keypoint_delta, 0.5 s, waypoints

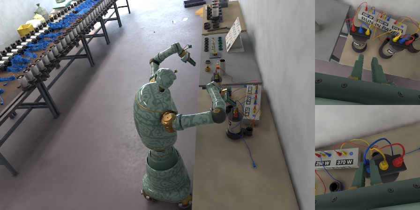R 362 1158 1389, 70 71 -14, -19 0 -98, 12. L 138 1041 1843, 63 77 -10, -14 -1 -99, 20. Base. Camera 1428, -10 61 79, 99 17 0

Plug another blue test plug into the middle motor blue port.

R496517498497500489502500512 L500500500 B500499500
